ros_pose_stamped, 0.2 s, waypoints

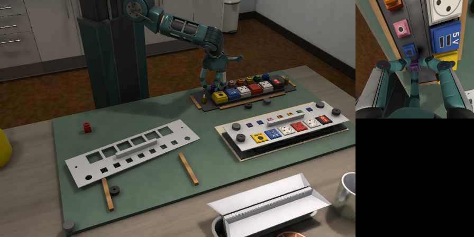R 252 161 793, -1 1 -100, 26 -97 -1, 19, tips 0 -18 151, 15 8 151, -16 9 151. Base. Camera 827 -754 1457, -51 61 -61, 77 64 -1
pose: {position: {x: 0.2516, y: 0.1607, z: 0.7929}, orientation: {x: -0.991, y: -0.130, z: 0.004, w: 0.005}}
gripper: {position: 0.0194}
thumb: {thumb_x: 0.0000, thumb_y: -0.0184, thumb_z: 0.1514}
index: {index_x: 0.0146, index_y: 0.0084, index_z: 0.1508}
middle: {middle_x: -0.0161, middle_y: 0.0093, middle_z: 0.1510}
base: {forward: 0.0000, left: 0.0000, turn_left: 0.000}

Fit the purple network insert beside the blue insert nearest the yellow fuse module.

pose: {position: {x: 0.2516, y: 0.1606, z: 0.7929}, orientation: {x: -0.991, y: -0.130, z: 0.005, w: 0.001}}
gripper: {position: 0.0048}
thumb: {thumb_x: 0.0000, thumb_y: -0.0174, thumb_z: 0.1514}
index: {index_x: 0.0146, index_y: 0.0084, index_z: 0.1518}
middle: {middle_x: -0.0152, middle_y: 0.0093, middle_z: 0.1510}
base: {forward: -0.0001, left: 0.0000, turn_left: 0.000}
